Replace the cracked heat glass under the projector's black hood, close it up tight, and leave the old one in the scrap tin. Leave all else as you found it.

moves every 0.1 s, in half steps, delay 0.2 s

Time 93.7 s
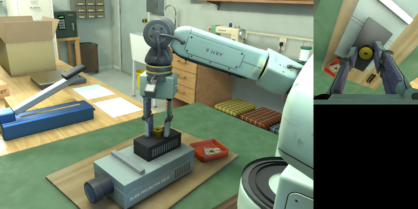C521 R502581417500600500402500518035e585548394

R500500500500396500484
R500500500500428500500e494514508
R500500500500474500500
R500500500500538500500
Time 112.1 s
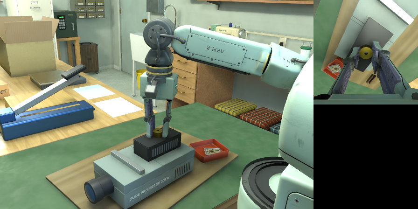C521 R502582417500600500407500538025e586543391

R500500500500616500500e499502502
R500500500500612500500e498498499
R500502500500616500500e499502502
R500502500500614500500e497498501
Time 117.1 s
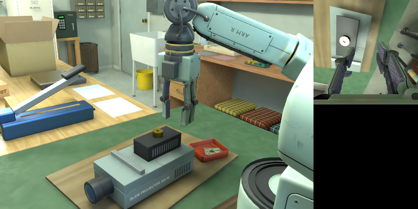C521 R513567407500600500581500441048e593541385

done
